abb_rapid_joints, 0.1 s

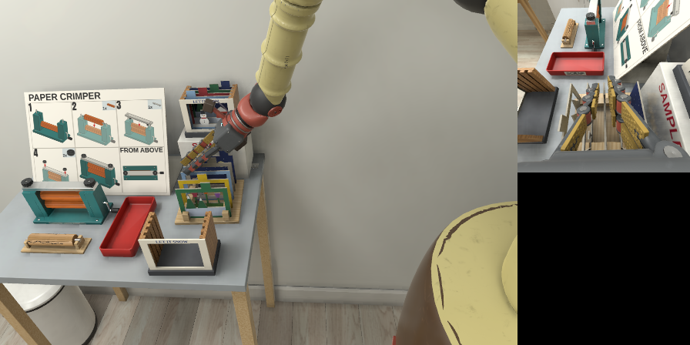R joints 46 55 21 76 96 40 37, 691 -420 132, 75 15 -64, 20 -98 0, 16. Torso joints 389. Base. Camera 281 300 719, 24 -75 -62, -97 -24 -8
MoveAbsJ [45.7,55.3,21.0,75.7,96.0,40.5,37.0], vmax, fine, tool0;
g_MoveTo 15.6;
Set_torso [388.5];
Set_base [0.0,0.0,0.0];

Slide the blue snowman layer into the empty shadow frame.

MoveAbsJ [45.7,55.2,21.0,75.7,95.9,40.4,37.1], vmax, fine, tool0;
g_MoveTo 0.0;
